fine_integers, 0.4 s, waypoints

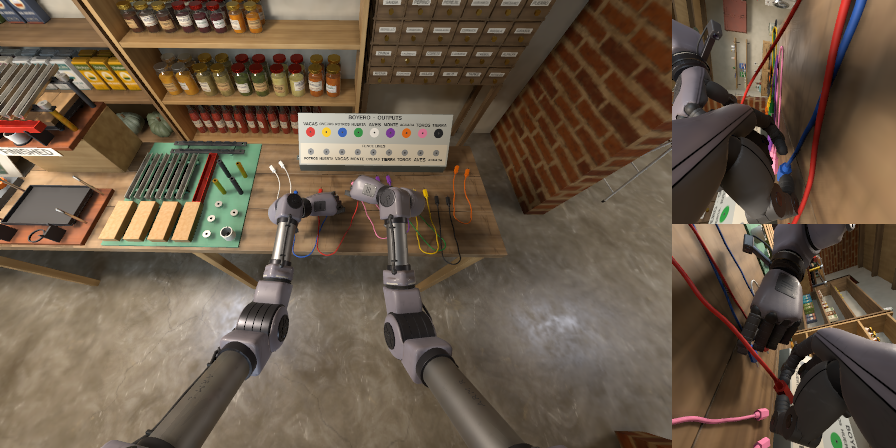R 678 -77 889, 63 6 -78, 18 96 22, 3, tips 16 32 109, 22 55 109, 5 45 63, -12 43 55, -28 40 51. L 673 12 827, 70 -25 -67, 18 97 -17, 13, tips 15 -27 108, 23 -66 110, 5 -44 74, -11 -40 66, -27 -37 59. Base. Head 0 63. Camera 223 0 1538, 45 0 -89, 0 -100 0
67834,-7689,88929,3272,24487,2015,333,1585,3177,10872,2161,5521,10931,500,4498,6251,-1183,4330,5512,-2771,3997,5080,67332,1218,82698,1294,23145,-2874,1270,1528,-2716,10828,2262,-6601,10960,500,-4372,7437,-1131,-4023,6614,-2701,-3742,5922,0,0,0,-13,10985

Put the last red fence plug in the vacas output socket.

67834,-7685,88935,3293,24477,2007,0,1828,4263,10406,2063,4632,10465,500,4423,6307,-1163,4339,5514,-2730,3926,5132,67327,1238,83445,1738,23099,-2693,1333,1538,-2648,10832,2253,-6613,10956,500,-4377,7455,-1146,-4049,6652,-2730,-3739,5938,1,-20,-1,-11,10986
